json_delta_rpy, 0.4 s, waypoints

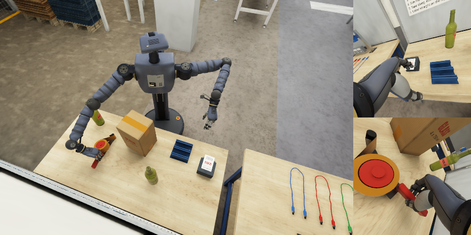R 594 -459 72, 22 1 -97, -5 100 0, 18, tips 17 30 125, 21 65 126, 4 61 124, -12 61 121, -28 61 109. L 417 361 250, 15 -32 -94, -99 -3 -15, 80, tips 15 1 124, 24 -94 126, 6 -94 125, -10 -40 66, -21 -39 59. Base. Camera 1064 114 1320, -55 3 -84, 4 100 1

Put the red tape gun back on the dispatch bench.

{"right": {"position": {"x": 8.9, "y": -2.2, "z": -31.9}, "rotation": {"roll": 0.4, "pitch": -6.7, "yaw": -1.1}, "grip": 0.03, "thumb": {"thumb_x": 0.1, "thumb_y": 11.4, "thumb_z": -3.1}, "index": {"index_x": 0.1, "index_y": -8.6, "index_z": -3.0}, "middle": {"middle_x": 0.1, "middle_y": -2.5, "middle_z": -1.0}, "ring": {"ring_x": 0.2, "ring_y": 0.8, "ring_z": -0.1}, "little": {"little_x": -0.1, "little_y": -0.1, "little_z": 0.6}}, "left": {"position": {"x": -0.1, "y": 0.1, "z": 0.0}, "grip": 0.84, "thumb": {"thumb_x": 0.6, "thumb_y": -0.9, "thumb_z": 0.0}, "index": {"index_x": 0.0, "index_y": 0.4, "index_z": 0.0}, "middle": {"middle_x": 0.0, "middle_y": 0.3, "middle_z": 0.0}, "ring": {"ring_x": 0.0, "ring_y": -0.1, "ring_z": -0.3}, "little": {"little_x": 0.2, "little_y": 0.0, "little_z": 0.0}}}
